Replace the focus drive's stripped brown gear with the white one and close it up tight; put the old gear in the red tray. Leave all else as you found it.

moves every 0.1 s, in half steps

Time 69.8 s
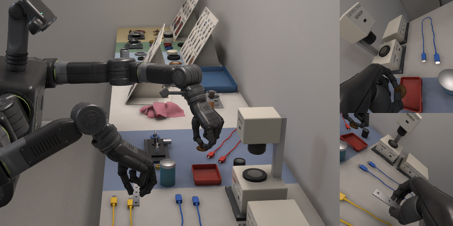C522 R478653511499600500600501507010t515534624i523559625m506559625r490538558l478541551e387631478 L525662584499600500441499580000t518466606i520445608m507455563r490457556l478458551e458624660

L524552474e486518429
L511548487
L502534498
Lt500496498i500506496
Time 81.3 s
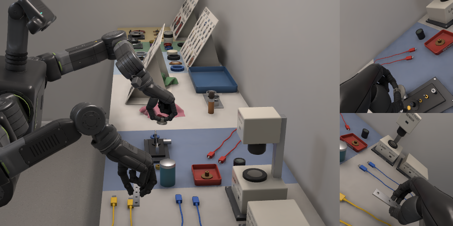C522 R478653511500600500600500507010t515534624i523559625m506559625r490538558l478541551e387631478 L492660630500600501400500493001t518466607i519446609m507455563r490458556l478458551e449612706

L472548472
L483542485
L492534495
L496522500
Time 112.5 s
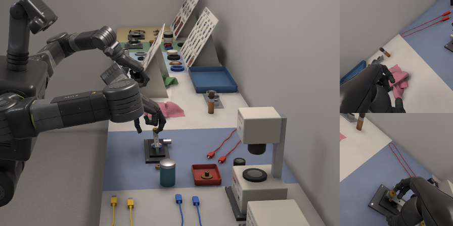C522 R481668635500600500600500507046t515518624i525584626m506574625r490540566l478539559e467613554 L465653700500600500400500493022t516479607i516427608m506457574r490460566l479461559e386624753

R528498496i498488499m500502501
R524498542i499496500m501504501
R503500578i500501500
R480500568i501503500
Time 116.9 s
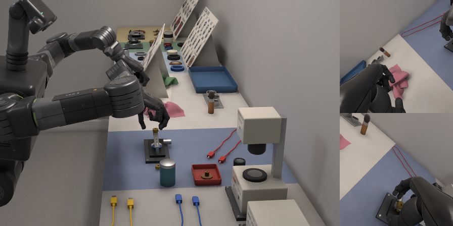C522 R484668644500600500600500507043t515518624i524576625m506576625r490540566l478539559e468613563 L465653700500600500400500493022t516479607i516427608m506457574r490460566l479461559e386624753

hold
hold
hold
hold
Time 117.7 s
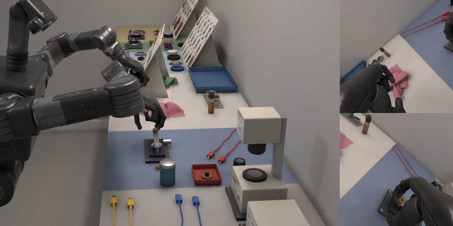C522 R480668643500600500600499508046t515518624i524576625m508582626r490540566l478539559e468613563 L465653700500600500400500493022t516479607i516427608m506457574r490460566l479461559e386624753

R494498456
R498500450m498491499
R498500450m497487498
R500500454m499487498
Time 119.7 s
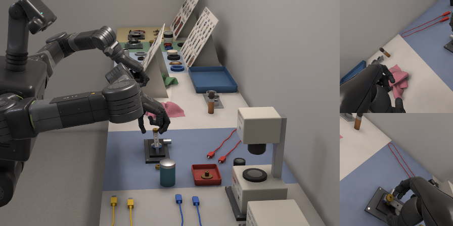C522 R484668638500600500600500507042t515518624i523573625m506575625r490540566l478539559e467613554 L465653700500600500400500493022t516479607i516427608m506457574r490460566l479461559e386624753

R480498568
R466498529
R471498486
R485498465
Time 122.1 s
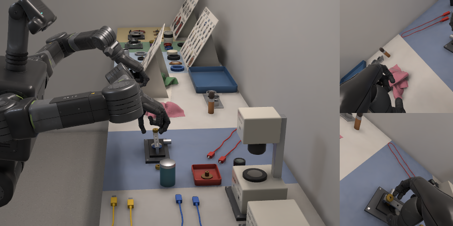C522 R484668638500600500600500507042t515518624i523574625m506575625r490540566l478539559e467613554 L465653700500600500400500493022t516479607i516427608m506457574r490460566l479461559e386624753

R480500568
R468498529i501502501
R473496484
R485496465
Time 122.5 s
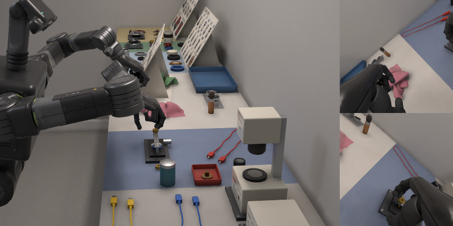C522 R480668644500600501600500508045t515518624i524576626m509580626r490540566l478539559e467613563 L465653700500600500400500493022t516479607i516427608m506457574r490460566l479461559e386624753

R496498456m499498500
R502500448m497494500
R500500448m496488499
R502500454i498498499m498487498
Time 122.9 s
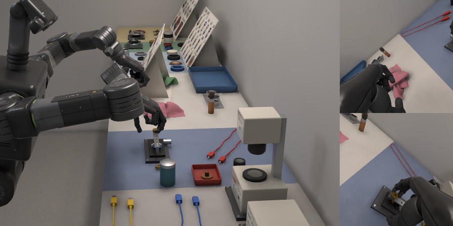C522 R481668636501600501600499508048t515518624i527585626m506577626r490540566l478539559e467613556 L465653700500600500400500493022t516479607i516427608m506457574r490460566l479461559e386624753

R516500471i495491499
R528498498i496489499m500501500
R532498519i499495499
R522500526i501500500
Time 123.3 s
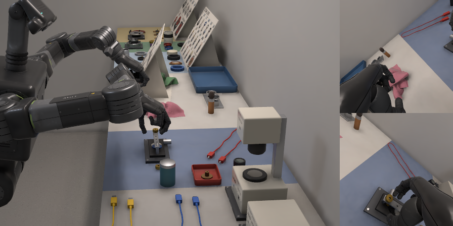C522 R485668636500600500600500507042t515518624i523574625m506575625r490540566l478539559e467613554 L465653700500600500400500493022t516479607i516427608m506457574r490460566l479461559e386624753

R510500517i501502500
Rm500501500
hold
R498498498
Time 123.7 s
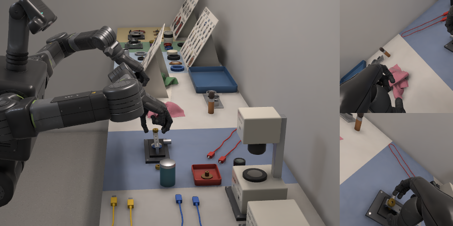C522 R486669638500600500600500507043t515518624i524576625m506576625r490540566l478539559e468613556 L465653700500600500400500493022t516479607i516427608m506457574r490460566l479461559e386624753

hold
R500498504500492500500
R503498510500476500500
R503498512500472500500
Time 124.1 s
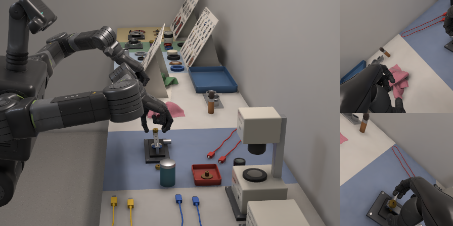C522 R487669639500600500599500516043t515518624i524576625m506576625r490540566l478539559e468613556 L465653700500600500400500493022t516479607i516427608m506457574r490460566l479461559e386624753

hold
R500496502
hold
hold
R498498498t500503500i500498500m500497500
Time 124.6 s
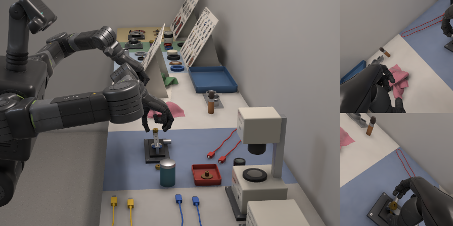C522 R487669640500600500598500521043t515518624i524576625m506576625r490540566l478539559e468614555 L465653700500600500400500493022t516479607i516427608m506457574r490460566l479461559e386624753

Rt500505500i500496500m500495500
R498498498500498500500t500505500m500495500
Rt500505500i500496500m500495500
Rt500504500i500496500m500495500
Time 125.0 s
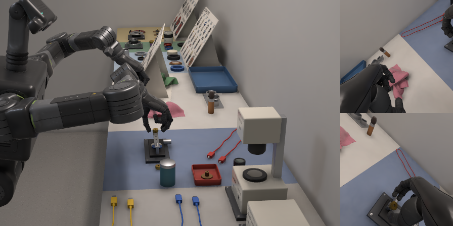C522 R487669640500600500598500521032t515524625i524571625m506570625r490540566l478539559e468614555 L465653700500600500400500493022t516479607i516427608m506457574r490460566l479461559e386624753

Rt500504500m500495500
Rt500504500i500496501m500495500
Rt500505500i500496501m500495500
Rt500505500i500495500m500495500
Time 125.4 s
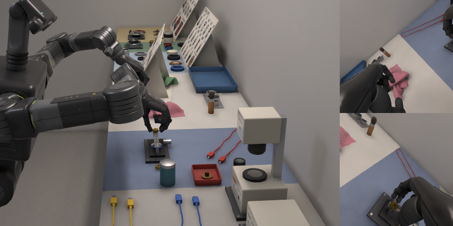C522 R487669640500600500598500521021t515529625i524566626m506564625r490540566l478539559e468614555 L465653700500600500400500493022t516479607i516427608m506457574r490460566l479461559e386624753

Rt500505500i500493500m500495500
Rt500500499i500493500m500495500
Rt500499500i500494500m500495500
Ri500493500m500495500
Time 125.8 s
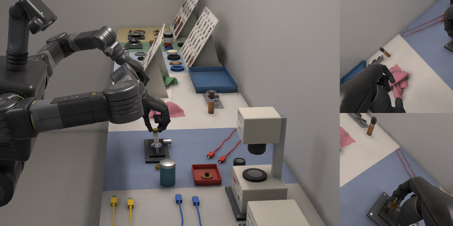C522 R487669640500600500598500521015t515529625i524559626m506558626r490540566l478539559e468614555 L465653700500600500400500493022t516479607i516427608m506457574r490460566l479461559e386624753

Ri500493499m500500499
hold
Rt501512497i499495498m500494497r500500499
Rt502521494i498491496m500489496r500500497l501500497
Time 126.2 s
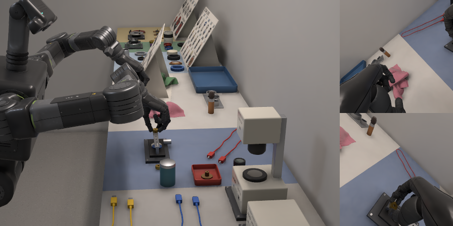C522 R487669640500600500598500521011t515530624i524555626m506558625r490540565l478539559e468614555 L465653700500600500400500493022t516479607i516427608m506457574r490460566l479461559e386624753

Rt501518494
Rt501520493i497490495m499489495r500500497
Ri497491496r500500497l501501497
R498498498500502500500t501519494
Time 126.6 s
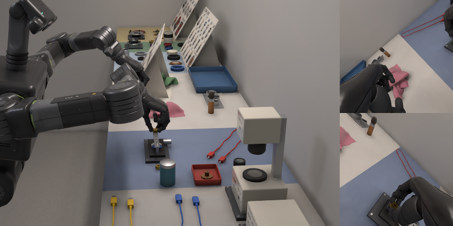C522 R487669640500600500598500521009t515532624i524555625m505557625r491540561l479540555e468614555 L465653700500600500400500493022t516479607i516427608m506457574r490460566l479461559e386624753

R498498496500514500500r500500497
R498498496502528500500r500500497l500500498
R498498496500536500500
R498498496500538500500t503521492i497489496m500488494r499501498l500500498
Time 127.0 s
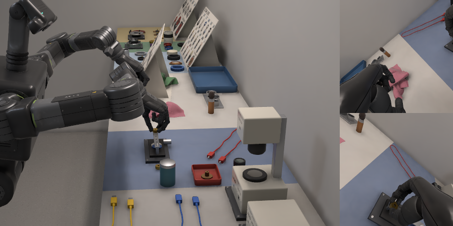C522 R487669640500600500600500505009t513532624i524555625m505558625r491540558l479540553e468613558 L465653700500600500400500493022t516479607i516427608m506457574r490460566l479461559e386624753

R498498496500538500500t504524491i497488495m500486493l500501499e501506536
R497498494500538498500t505526490i497487495m500484492l500501499
R497498494500530500500i497487494r500501499
R498498496500520500500t506526490l500501499
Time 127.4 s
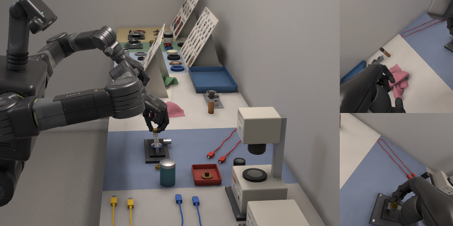C522 R487669640500600500599500484010t512532624i524554625m508558626r490541557l479541552e468614564 L465653700500600500400500493022t516479607i516427608m506457574r490460566l479461559e386624753

R498498496500514500500r500501499
R498498496500514500500
R498498496500514500500t508527489r500502499
R496498496500514500500
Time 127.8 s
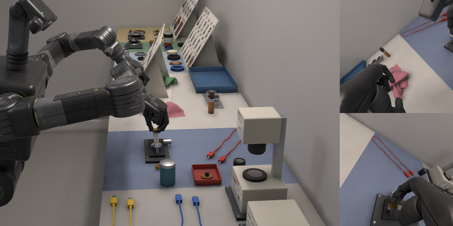C522 R487669640500600500597500476010t512531624i523554625m508558626r490542556l478542551e468614566 L465653700500600500400500493022t516479607i516427608m506457574r490460566l479461559e386624753

R496498496500512500500
R498498496500512500500t509527489m497483491e497492514
R498498496500512500500
R498498496500514500500e495486516
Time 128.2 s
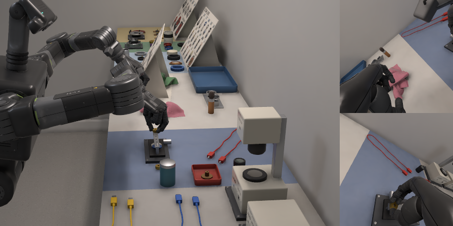C522 R487669640501600500595499468010t512532624i523555625m506558625r490543556l478542551e467613568 L465653700500600500400500493022t516479607i516427608m506457574r490460566l479461559e386624753

R498498498500500500500e500500502
hold
Rt510527490
hold
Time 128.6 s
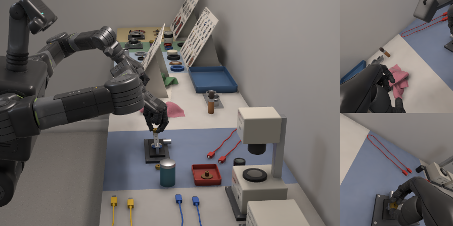C522 R487669640501600500595500469010t513531624i523555625m506558625r490543556l478542551e467613568 L465653700500600500400500493022t516479607i516427608m506457574r490460566l479461559e386624753

hold
Rt509526490i498488495
R498498496500504500500t499512496i499495498m500492496
Rt489491502i500503501m500501500
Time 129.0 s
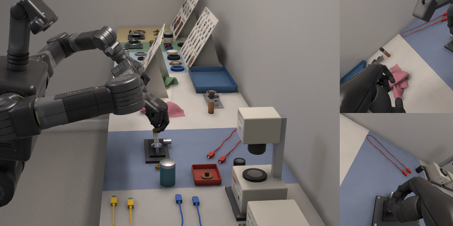C522 R488669640501600501595499468000t525542621i523553624m506556625r490543556l478542551e467613569 L465653700500600500400500493022t516479607i516427608m506457574r490460566l479461559e386624753

R492498497500504500500t489487503i500503501m500503501
Rt489487503i500504501m500503501
R496500494t490491501i500503500m500502500
R498496496t495495500i500504500m500502499
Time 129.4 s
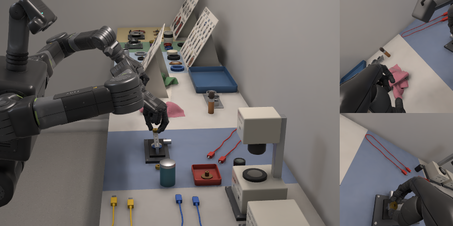C522 R487669640501600500594499467016t514528624i523558625m506561626r490543556l478542551e467613569 L465653700500600500400500493022t516479607i516427608m506457574r490460566l479461559e386624753

R498484496t499493500i500513500m500509499r500499502l501498502
R499470494t501489500i501520499m500514499r500498506l500498505e494472497
R500464472500494500500t501492500i500515500m500512500r500498504l500499504e491456471
R501468444500488500500i500507500r500497504l500499503e493460438
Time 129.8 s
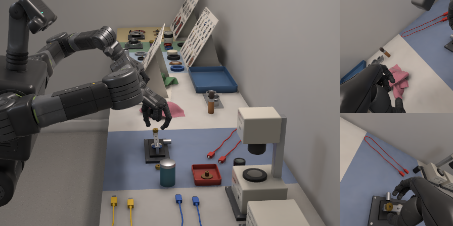C522 R487664637501600500595499469041t515519624i524576625m506574625r490541560l478540555e466609567 L465653700500600500400500493022t516479607i516427608m506457574r490460566l479461559e386624753

R502480407500478500500r500498504l500500502e495480392
R506490385500470500500i500499500e489494366
R507496373500466500500l501500502
R505498371500464502500r500500502
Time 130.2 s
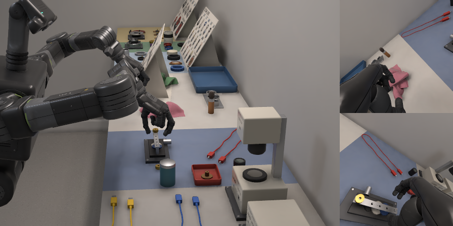C522 R489662617501600501599499487042t514518624i524576625m506575625r490539564l479539557e464606544 L465653700500600500400500493022t516479607i516427608m506457574r490460566l479461559e386624753

R503504375500466502500r500501501l500500502e455534343
R504512385498468500500r500501501l500500502
R503534413498476500500
R501550446500486500500r500500501
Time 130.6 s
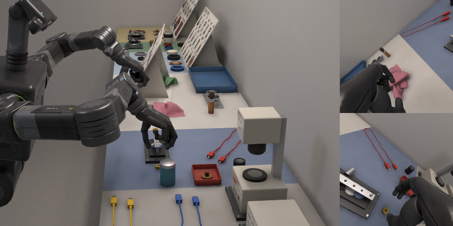C522 R490666597500600500600500506042t514518624i524575625m506575625r490540566l479539559e455612518 L465653700500600500400500493022t516479607i516427608m506457574r490460566l479461559e386624753

R498554478500494500500
R499544492500498500500
R498524500
hold
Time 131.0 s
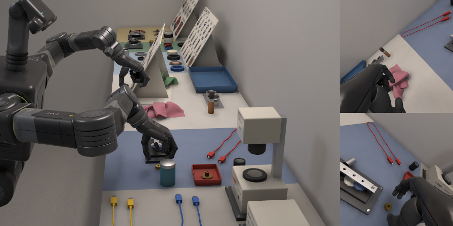C522 R490674596500600500600500507042t514518624i524575625m506575625r490540566l479539560e454618515 L465653700500600500400500493022t516479607i516427608m506457574r490460566l479461559e386624753

hold
R500498498
hold
R500504498t501504500i500496500m500495500
R498514498
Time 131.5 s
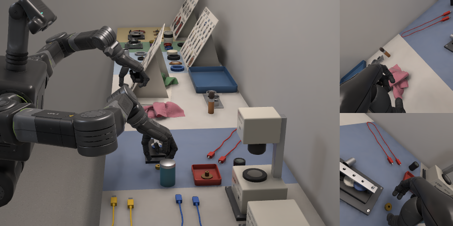C522 R490674596500600500600500507038t515520624i524573625m506573625r490540566l479539560e455618515 L465653700500600500400500493022t516479607i516427608m506457574r490460566l479461559e386624753

R498524498t500504500i500496500m500495500
R498530498t500504500i500496500m500495500
R498528498i500496500m500495500
R498522498t500503500i500496500m500495500
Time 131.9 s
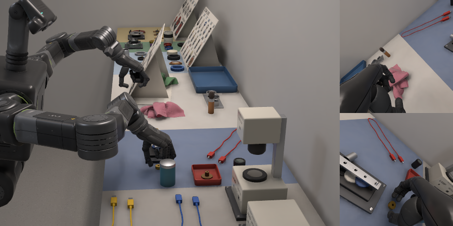C522 R490680596500600500600500507028t515524624i524568625m506566625r490540566l479539560e455621515 L465653700500600500400500493022t516479607i516427608m506457574r490460566l479461559e386624753

R498514498t500503500i500496500m500495500
Rt500504500i500496500m500495500
Ri500496500m500495500
Rt500504500i500496500m500495500
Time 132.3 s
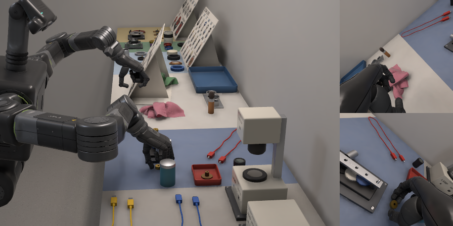C522 R490681596500600500600500507019t515528624i524563625m506560625r490540566l479539560e455622515 L465653700500600500400500493022t516479607i516427608m506457574r490460566l479461559e386624753

Rt500504500i500496500m500495500
Rt500504500i500495500m500495500
Rt500499500i500495500m500499500
Ri500495500
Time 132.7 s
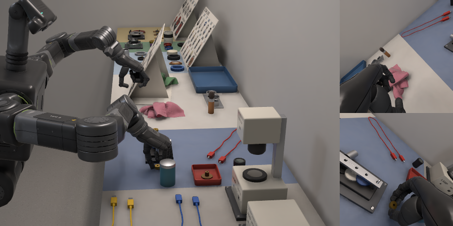C522 R490681596500600500600500507014t515528624i524558626m506557626r490540566l479539560e455622515 L465653700500600500400500493022t516479607i516427608m506457574r490460566l479461559e386624753

Rt500501500i500499500m500498499
R500496498t501509498i499499499m500496498r500500499l500500499
R500492498t501514496i499497498m500494497r500500497l500500497
R498484498t501513497l501500497
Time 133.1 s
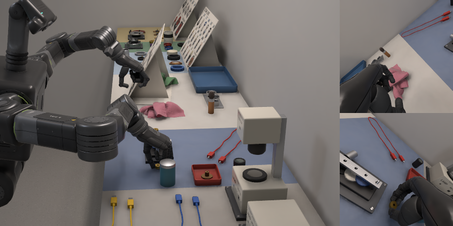C522 R490681596500600500600500507012t516531624i524558625m507556625r490540564l479539558e455622515 L465653700500600500400500493022t516479607i516427608m506457574r490460566l479461559e386624753

R498478498i499495498r500500497
R498474500m499494497r500500497l501501498
R498472500l500500498
R498470500t500512497r500500497l500500498
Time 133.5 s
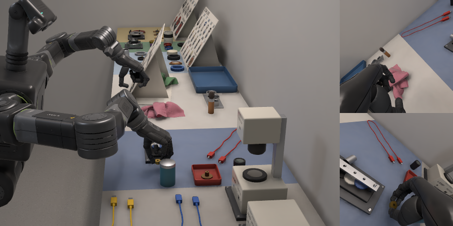C522 R490676596500600500600500507011t516531624i524558625m506556625r491540561l479540555e455620515 L465653700500600500400500493022t516479607i516427608m506457574r490460566l479461559e386624753

R498476498m500494498r500500497l500500498
Ri499494498l500501498
R498494498t501513496m500493497r499501498l500501498
Rl500501498
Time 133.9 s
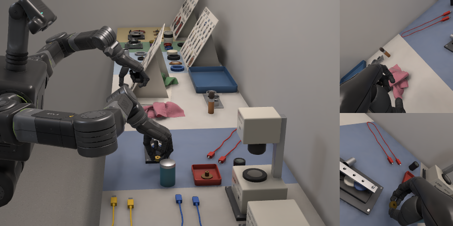C522 R490674596500600500600500507011t515531624i524558625m507556625r490540558l479541553e455618515 L465653700500600500400500493022t516479607i516427608m506457574r490460566l479461559e386624753

Rr500501498
R500494498m499492496r500501499l500501499
R500480498t501514496l500501499
R498460500r500502499
R497444514i499493498
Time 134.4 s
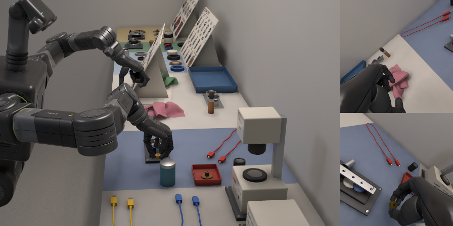C522 R490671596500600500600500507011t515531624i524558625m506556625r490542557l478542551e454617515 L465653700500600500400500493022t516479607i516427608m506457574r490460566l479461559e386624753

R497438532e511458529
R496454552t501515495
R496474567
R494496567
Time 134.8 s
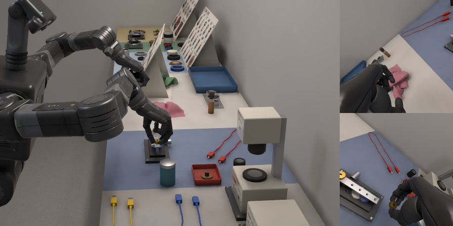C522 R489662604500600500600500507011t515531624i524558625m506556625r490543556l478542551e458610523 L465653700500600500400500493022t516479607i516427608m506457574r490460566l479461559e386624753

R497502556
R497510536
R498514518
hold
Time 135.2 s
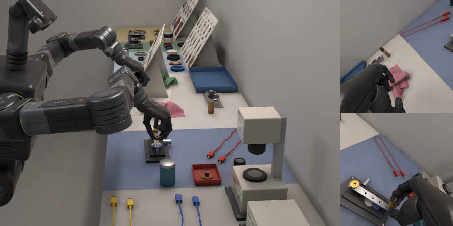C522 R489664613500600500600500507011t515532624i524558625m506556625r490543556l478542551e462611531 L465653700500600500400500493022t516479607i516427608m506457574r490460566l479461559e386624753

R498504498
hold
hold
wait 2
R498502498
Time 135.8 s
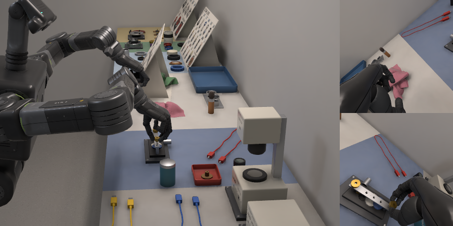C522 R489665613500600500600500507011t515532624i524558625m506556625r490543556l478542551e462611531 L465653700500600500400500493022t516479607i516427608m506457574r490460566l479461559e386624753

R498506498
R498508498
R498508498
R498508498
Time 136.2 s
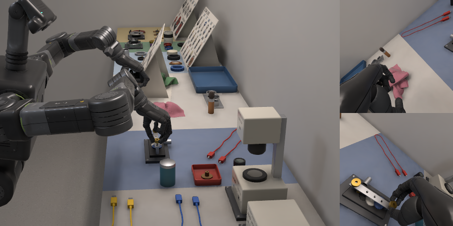C522 R489667613500600500600500507011t515532624i524558625m506556625r490543556l478542551e462612531 L465653700500600500400500493022t516479607i516427608m506457574r490460566l479461559e386624753

R498508498
R498506498
R498506498
hold
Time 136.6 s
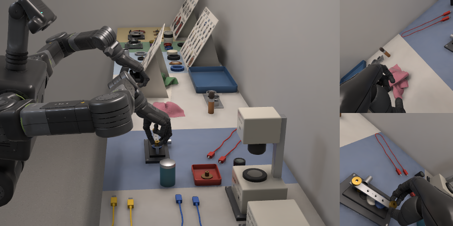C522 R489668613500600500600500507010t515532624i524558625m506556625r490543556l478542551e462613531 L465653700500600500400500493022t516479607i516427608m506457574r490460566l479461559e386624753

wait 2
R498498498500502500500t500507498i499496498m500496498
R498498498500504500500t500499500i500499500m500499500
R498498498500504500500i500501500m500501500
Rt500499500i500502500m500501500
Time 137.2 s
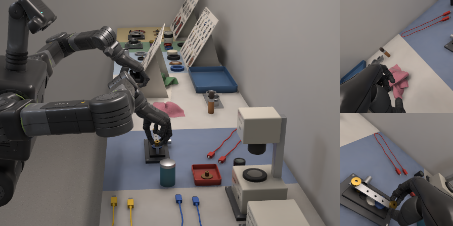C522 R489668613500600500600500505013t515530624i524559625m506557626r490543556l478542551e462613532 L465653700500600500400500493022t516479607i516427608m506457574r490460566l479461559e386624753

Rt500498500i500502500m500502500
Rt500497500i500503500m500502500
R500498498500498500500t500492500i500509500m500512499r500500503l500499503
R500498498500496500500t500487500i500514500m500517499r500499504
